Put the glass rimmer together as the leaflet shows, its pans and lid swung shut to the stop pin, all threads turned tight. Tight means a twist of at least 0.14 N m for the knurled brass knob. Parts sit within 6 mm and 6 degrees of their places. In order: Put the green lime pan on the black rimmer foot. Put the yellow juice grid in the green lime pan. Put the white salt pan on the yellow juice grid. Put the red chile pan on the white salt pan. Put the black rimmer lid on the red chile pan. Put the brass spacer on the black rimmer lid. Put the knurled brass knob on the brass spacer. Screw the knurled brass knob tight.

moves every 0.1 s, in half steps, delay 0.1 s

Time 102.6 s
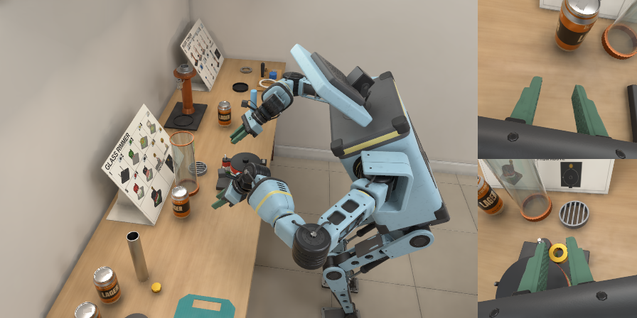C539 R497748581427566482476500597023e564725664 L483758505437576517527501596038e553719427

R497516466
R499506483499498502500
hold
hold
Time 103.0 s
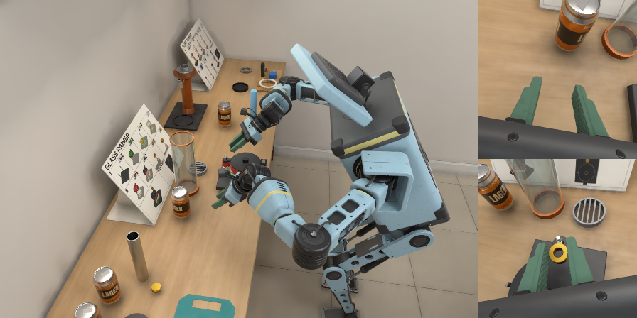C539 R496751575427565480473500596023e560727658 L483758505438576517527500596038e553719427

hold
hold
R491502498
R483506496
R471510491
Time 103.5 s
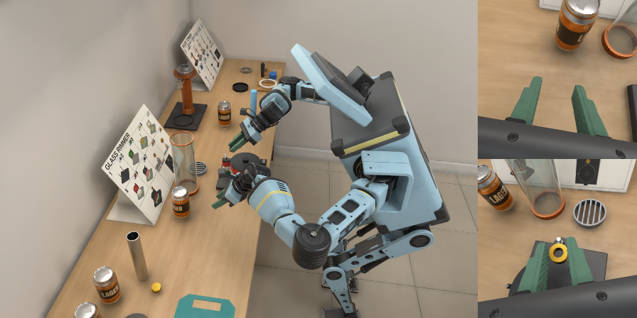C539 R495751574427565480473500596023e560728658 L483758505437576517527500596038e553719427

R465512491
R472516492
R485518496
R494518498
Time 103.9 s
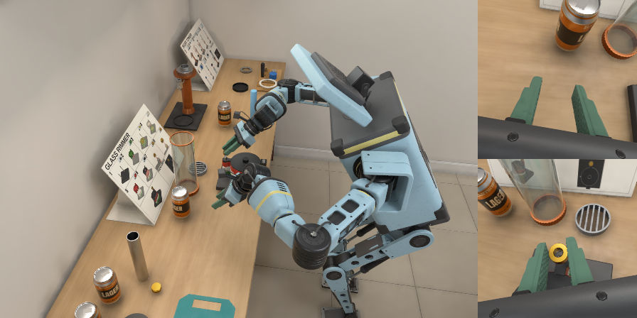C539 R489755573427566480473500596023e558729655 L483758505438576517527500596038e553719427

R499516502
R500516500
R500516500
R500514500
